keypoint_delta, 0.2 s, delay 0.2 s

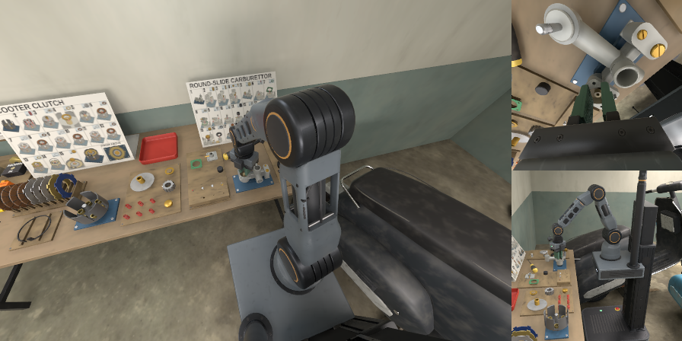R -43 574 430, 0 100 0, 87 0 -49, 17. Base. Head -17 54. Camera 650, 0 80 59, 100 0 0

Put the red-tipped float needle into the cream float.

R478476493499500500499500501
